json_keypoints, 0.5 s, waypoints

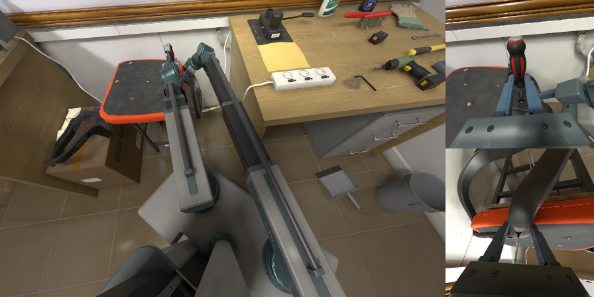R 507 692 592, -21 64 -74, -94 -35 -4, 47. L 492 723 691, 64 70 -33, 74 -67 0, 20. Camera 12 39 1211, 36 27 -89, 59 -81 0
{"right": {"points": [531.9, 615.6, 680.8, 538.4, 703.6, 592.9, 475.8, 680.3, 590.3]}, "left": {"points": [415.6, 639.8, 730.2, 507.0, 710.0, 691.1, 477.4, 736.9, 690.9]}}

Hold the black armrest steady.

{"right": {"points": [532.2, 615.3, 680.6, 535.9, 701.8, 592.6, 481.3, 682.7, 590.5]}, "left": {"points": [419.4, 639.2, 729.2, 501.0, 718.2, 689.1, 485.9, 731.3, 689.0]}}
